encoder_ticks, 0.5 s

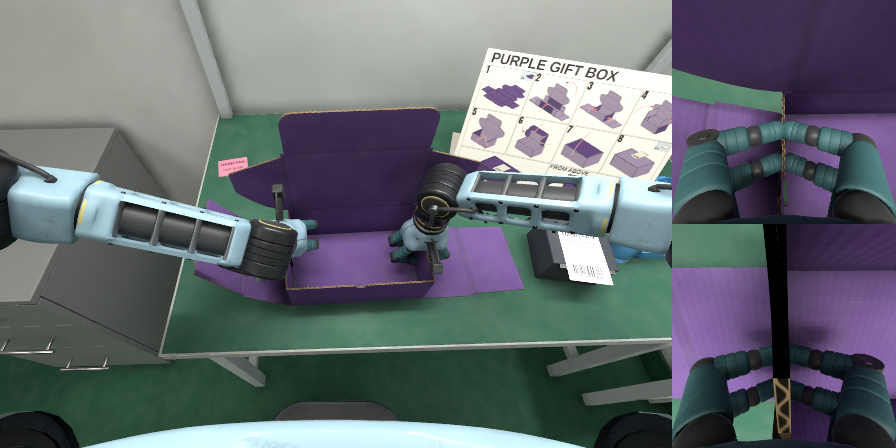R joints 73 40 -105 96 -107 66 147, 442 -167 17, 0 0 -100, -7 100 0, 0, tips 19 -6 108, 19 8 108, -19 4 105, -19 -11 107. L joints 82 33 -118 117 -152 72 18, 462 93 79, 59 1 -80, 4 -100 1, 0, tips 19 5 107, 19 -6 107, -19 -7 108, -19 7 108. Torso joints 755. Base. Head 0 57. Camera 122 -1 642, 54 0 -84, 0 -100 0
2876,2506,854,3137,831,2800,3719,0,19,-6,108,19,8,108,-19,4,105,-19,-11,107,2975,2419,706,3379,322,2864,2258,0,19,5,107,19,-6,107,-19,-7,108,-19,7,108,755,0,0,2048,2049,2697

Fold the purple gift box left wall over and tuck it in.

2861,2412,866,3087,825,2815,3776,0,19,-3,106,19,1,103,-19,1,104,-19,-8,106,3006,2521,663,3401,300,2787,2209,0,19,3,106,19,-2,105,-19,0,102,-19,0,102,756,0,0,2047,2049,2697
